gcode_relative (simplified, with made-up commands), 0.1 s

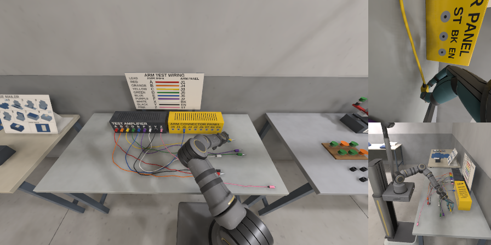R 596 -143 36, 5 -70 -71, 100 6 0, 3, tips 13 27 104, 13 49 105, 5 37 55. Base. Camera 22 161 760, 71 2 -70, 3 -100 0

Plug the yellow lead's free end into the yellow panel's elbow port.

G91 G1 X-0.2 Y13.3 Z3.2 A0.0 B0.0 C3.7 S0.0
